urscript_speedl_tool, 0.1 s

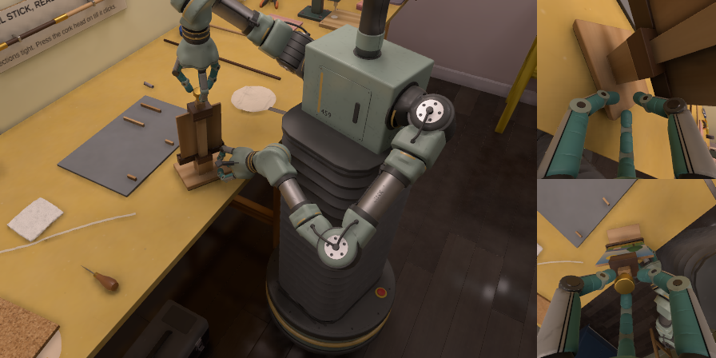R -169 592 890, -8 99 13, 98 10 -19, 36, tips 0 -26 146, 22 13 146, -23 13 147. L -134 882 926, -62 57 54, -43 -82 38, 24, tips 0 20 147, 17 -10 147, -17 -10 146. Base. Camera 921, 0 71 70, 100 0 0

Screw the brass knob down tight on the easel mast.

speedl(in_tool([0.000, 0.000, 0.000, 0.00, 0.03, -2.10]), a=5) # right
rq_move(190) # right
set_thumb([0.000, -0.013, 0.001]) # right
set_index([0.000, 0.000, 0.000]) # right
set_middle([0.000, 0.000, 0.000]) # right
speedl(in_tool([0.000, 0.000, 0.000, 0.00, 0.00, 0.00]), a=5) # left
rq_move(205) # left
set_thumb([0.000, 0.000, 0.000]) # left
set_index([0.000, 0.000, 0.000]) # left
set_middle([0.000, 0.000, 0.000]) # left
set_base([0.000, 0.000, 0.00])
